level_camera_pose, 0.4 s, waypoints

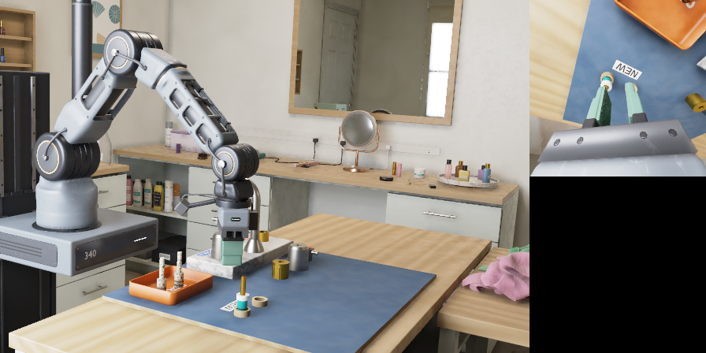R -49 351 1218, -1 100 0, -15 0 99, 26. Base. Camera 470, 1 15 99, 100 -5 0
R488588554499600500485500599026 B500500500

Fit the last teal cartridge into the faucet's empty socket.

R495590548500600500485500599026
